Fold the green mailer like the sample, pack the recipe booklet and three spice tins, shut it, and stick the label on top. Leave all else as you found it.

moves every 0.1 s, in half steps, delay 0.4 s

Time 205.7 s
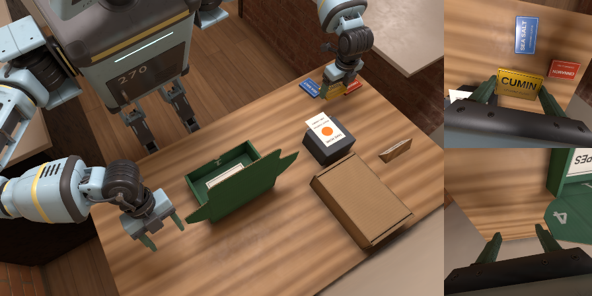C561 R459677283526591467580499560070e369619295 L591696408500600501590500544084e563623477

L442466450500516500500
L426480438499530501500e513486458
L412492426499542501500
L405498419500550500500
L401502417500552500500
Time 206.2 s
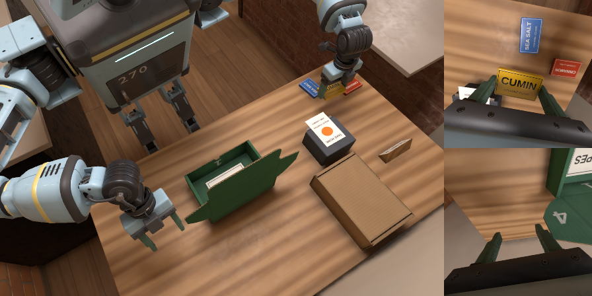C561 R459677283526591466580500560070e369619295 L585691403500600500591500542084e564622474

L401502417499552501500e509484410
L402502419500554503500
L404500417500554500500
L402502419500552500500
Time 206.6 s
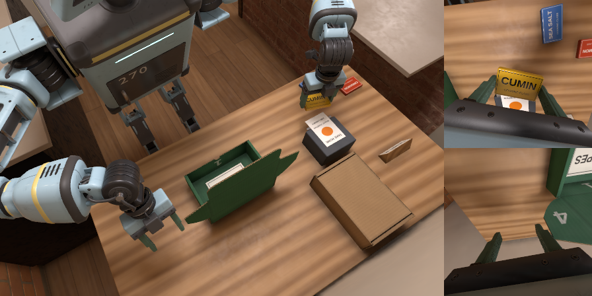C561 R459677283526591466580500560070e369620295 L566689386501600500599499510084e567620459

L404500417499552501500e480494388
L404500417499552501500e471496387
L404500417499552501500e463498390
L401500417499552501500e454502392
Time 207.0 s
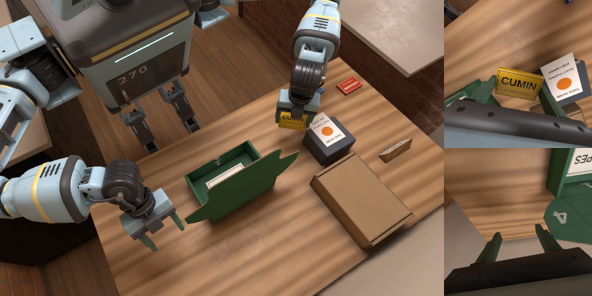C561 R459677283526591467580500560070e369619295 L545690368501600501595499470084e567618436

L405504419499552501500e447506396
L419514431500544500500e448514412
L437528447500534500500e456520435
L463554469497520500500e470530459
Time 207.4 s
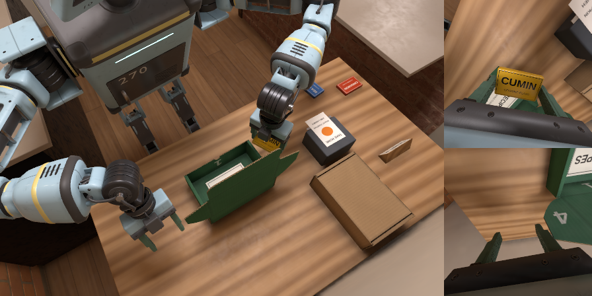C561 R459677283526591466580500560070e369619295 L524690350500600500576500435084e559617412

L485578487497508500500
L497580497
L500566500500500500500
L500552503
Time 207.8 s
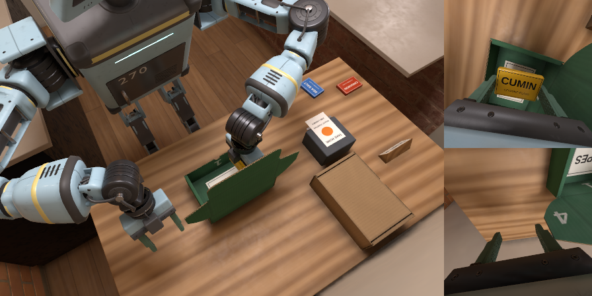C561 R459677283526591466580499560070e369619295 L507694336500600501553500415084e549622396

L501538501
L501520501
L500508500
hold
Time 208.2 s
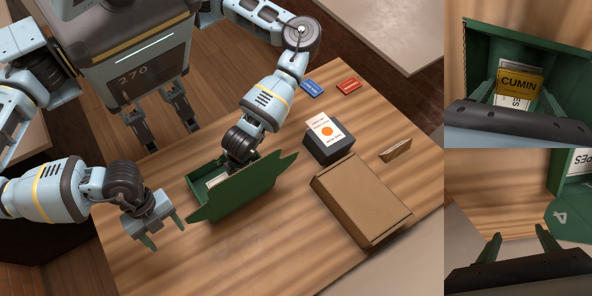C561 R459677283526591466580500560070e369620295 L506711335500600501551500414084e547631394

hold
hold
hold
L501500501500500500515
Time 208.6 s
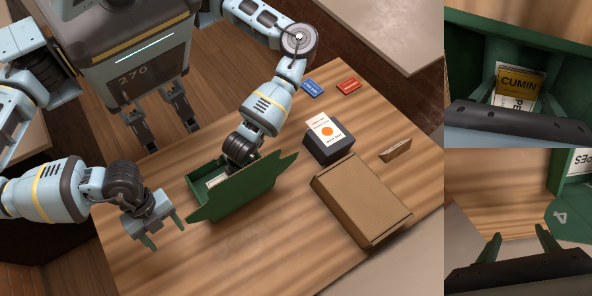C561 R459677283526591467580499560070e369620295 L506714335501600500552500414084e547632394

hold
L500500500
hold
L500488500
L500468500e506476503
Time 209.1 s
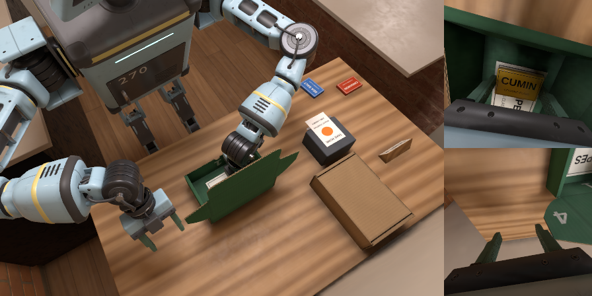C561 R459677283526591467580499560070e369620295 L506714335501600500552500414099e547632394

L501438499e508460506
L501412499e510448507
L512406510501496501500e519446523
L534422531501486501500e532456544
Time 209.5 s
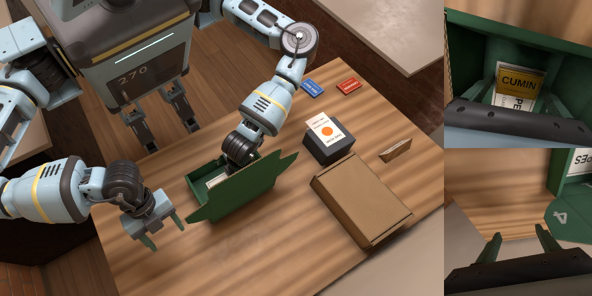C561 R459677283526591467580500560070e369620295 L506711335501600500552500414099e547630395

L563448550500474500500e546470567
L585482571500466500500e556486592
L596498583500462500503e556494607
L599502585501460501500e548494613
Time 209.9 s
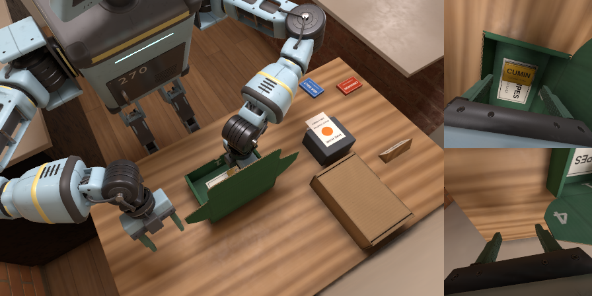C561 R459677283526591466580499560070e369619295 L510693338500600500556500417099e552619400

L599504585501458501504
L602500583501458499500
L602502586501460499505
L600500584501460499500
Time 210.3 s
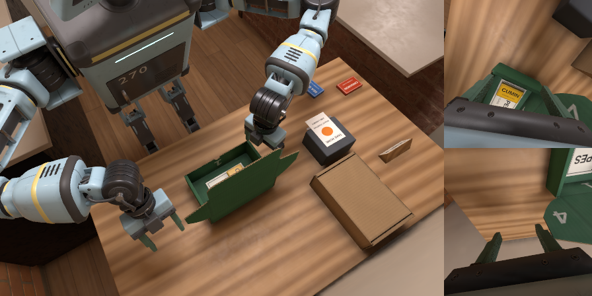C561 R459677283526591467580499560070e369620295 L530691355500600500576500435099e563617422

L600502584501460499500e502504602
L600502584500458500500e495502597
L600502584500458500500
L600502584501460499500
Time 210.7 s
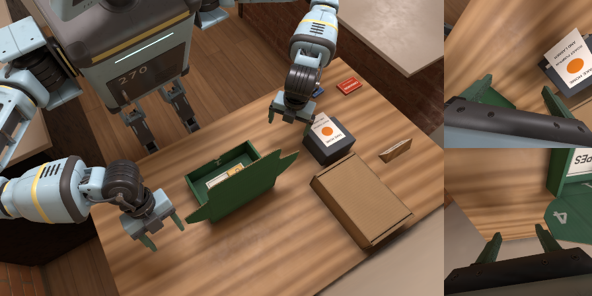C561 R459677283526591467580499560070e369620295 L552691374500600500593500462104e568619447

L600500584501460499503
L600502584501460499500
L602502586501458499500
L602502586500458500500
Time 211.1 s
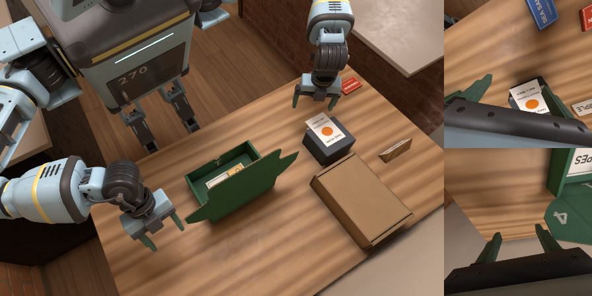C561 R459677283526591467580499560070e369620295 L574691393500600500600500493104e566621468

L600500584500460500500
L600500584501460499500
L591510574501464499503
L572524559500472497500e504500496
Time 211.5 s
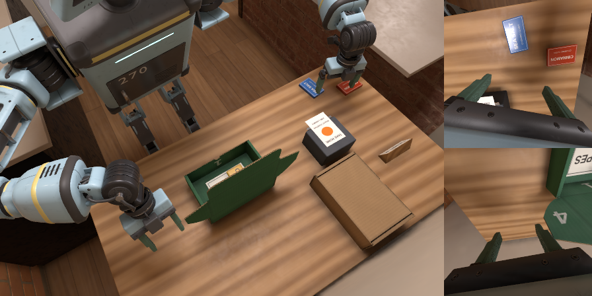C561 R459677283526591467580499560070e369620295 L596691412500600500597501524107e562623480

L545538537500482497500e505498490
L519542515
L503536503
L499518499
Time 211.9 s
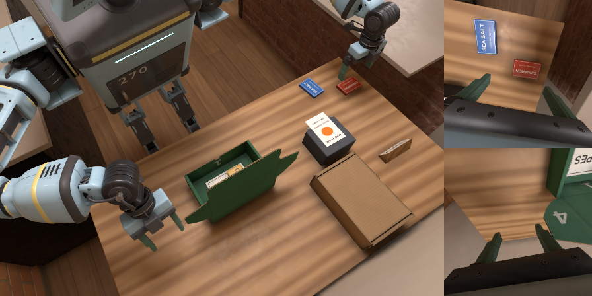C561 R459677283526591466580499560070e369620295 L616695429500600500586500551110e561624482

hold
hold
hold
L499526499
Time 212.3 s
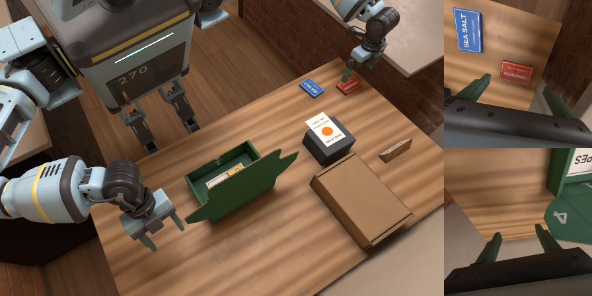C561 R459677283526591467580500560070e369620295 L617701430500600500586500552110e562625480

L497552497
L497558497
L499552499
L497546500
L497536500
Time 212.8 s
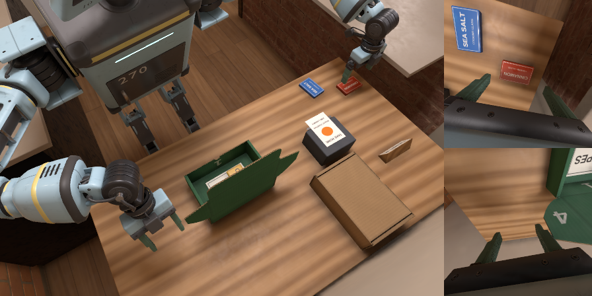C561 R459677283526591466580499560070e369620295 L617705430500600500586500552110e563626478

L500520500
hold
hold
L500500500500500500471
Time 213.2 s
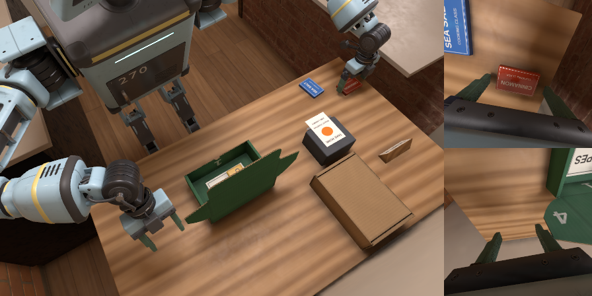C561 R459677283526591467580500560070e369620295 L616716429500600500586500552110e564628475

hold
L500500500
hold
L500500500500500500494
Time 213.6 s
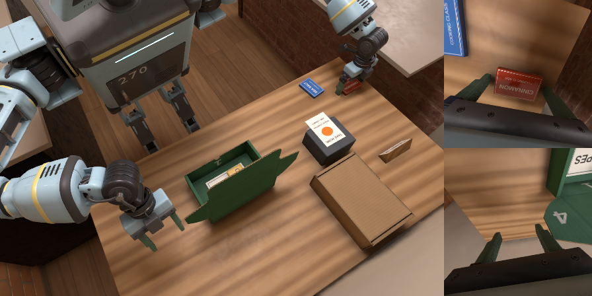C561 R459677283526591466580499560070e369620295 L617717429500600500586500552110e564628474

hold
L500496500
L500480500
L500460500
L500438500
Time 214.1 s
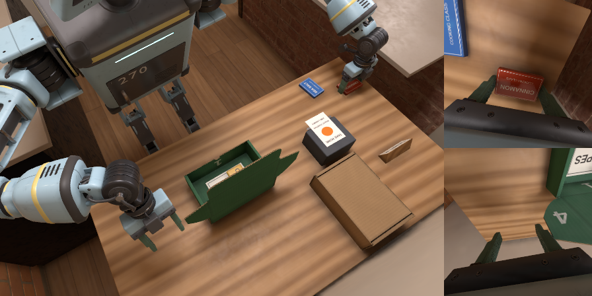C561 R459677283526591467580499560070e369620295 L617717429500600500586500552084e564628474

L500422500
L500424500
L500438500
L500464500
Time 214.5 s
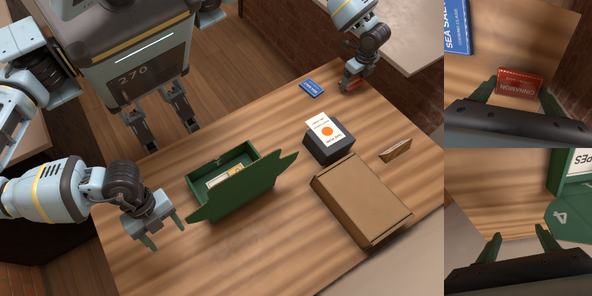C561 R459677283526591467580500560070e369620295 L617709429500600500586500552084e563627478

hold
hold
hold
hold
